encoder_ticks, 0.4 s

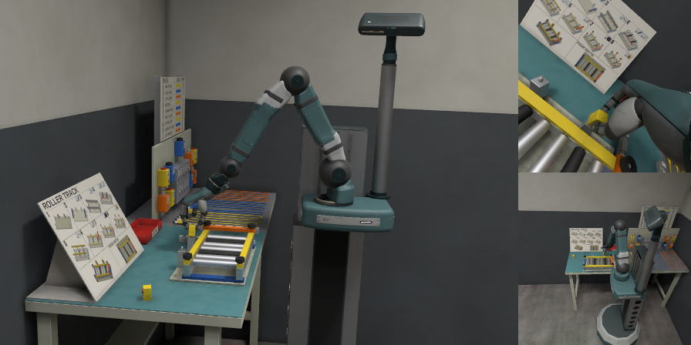R joints 79 21 130 -10 11, 171 -471 98, 12 -2 -99, 4 -100 3, 11, tips 16 29 124, 16 64 125, 7 45 63. Torso joints 645. Base. Camera 1887 -149 628, -98 -6 -19, -7 100 4
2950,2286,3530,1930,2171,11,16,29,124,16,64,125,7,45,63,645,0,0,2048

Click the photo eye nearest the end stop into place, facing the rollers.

2956,2286,3549,1896,2287,0,18,44,119,18,49,120,7,45,63,645,0,0,2048
